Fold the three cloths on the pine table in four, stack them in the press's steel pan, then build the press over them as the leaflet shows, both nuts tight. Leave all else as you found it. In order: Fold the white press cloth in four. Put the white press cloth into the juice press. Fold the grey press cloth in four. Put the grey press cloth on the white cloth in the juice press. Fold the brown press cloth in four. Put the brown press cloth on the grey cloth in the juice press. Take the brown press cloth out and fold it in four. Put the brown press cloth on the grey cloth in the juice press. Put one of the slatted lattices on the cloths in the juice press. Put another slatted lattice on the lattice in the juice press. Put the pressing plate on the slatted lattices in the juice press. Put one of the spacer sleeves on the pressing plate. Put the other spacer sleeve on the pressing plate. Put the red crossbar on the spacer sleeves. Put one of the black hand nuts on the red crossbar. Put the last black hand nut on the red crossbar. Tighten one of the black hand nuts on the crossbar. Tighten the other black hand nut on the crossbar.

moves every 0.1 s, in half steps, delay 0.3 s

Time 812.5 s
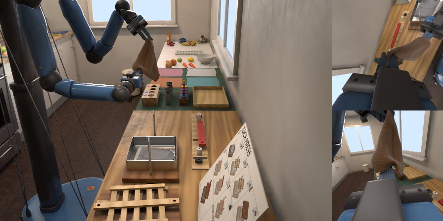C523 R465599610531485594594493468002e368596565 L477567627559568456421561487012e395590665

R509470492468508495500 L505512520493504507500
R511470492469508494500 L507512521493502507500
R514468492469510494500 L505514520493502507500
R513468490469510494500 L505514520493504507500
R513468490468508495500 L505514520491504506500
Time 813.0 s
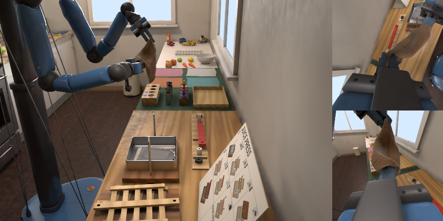C523 R468590607538517591591480465002e368596565 L479570634553566448418555485012e395590671

R513470493468508495500 L505512517491502506500
R513472493469510494500 L505514514493502507500
R513472490469510494500 L504512513493504507500
R513476490468508495500 L505512511493504507500
R514478492468508495500 L506512509493502507500
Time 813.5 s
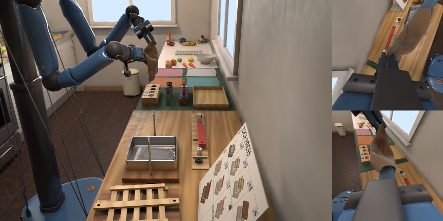C523 R472582605548540578587464466002e374595565 L481574639548565441414548483012e395590674

R516480493466508494500 L504512507493502507500
R514484495468508495500 L503512503493502507500
R511486495468506495500 L503510500493502507500
R511488495468504495500 L503510500491502506500
R513488496466504497500 L504510501493500504500
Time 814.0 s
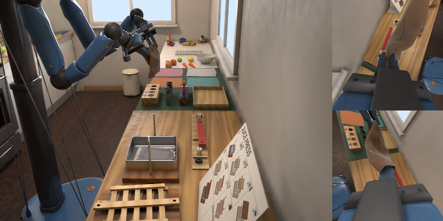C523 R476576602556559558582450472002e384593567 L482578642542564435410541483012e395590676

R513486496466504497500 L506508500493500504500
R511486497466504497500 L504508499493500507500
R513488499466504497500 L503510500493500507500
R513490499468504498500 L503510500491502506500
R511488500468502498500 L503508500491502506500
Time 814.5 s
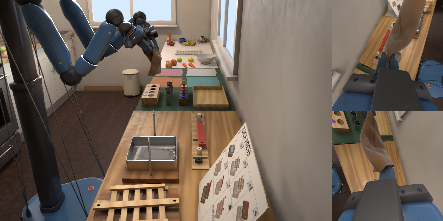C523 R479573601560571537579441485002e391591571 L483580642538561431409536481012e396590676

R513488502466502497500 L503506500491500506500
R513488502466504497500 L503506500491500506500
R514490503466504497500 L503508500494500506500
R513490504466504497500 L504508499494500506500
R513490504466502497500 L503508497491500506500
